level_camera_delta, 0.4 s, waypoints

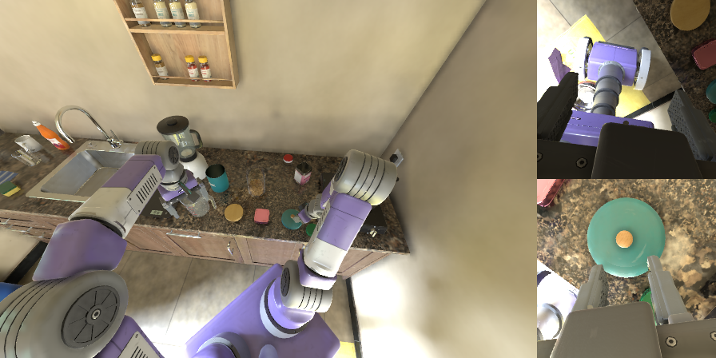R 149 779 397, -25 93 28, 76 0 65, 42. L -257 515 305, 0 100 0, 78 0 63, 94. Camera 875, 0 78 63, 100 0 0

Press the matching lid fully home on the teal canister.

R479537524 L500500500
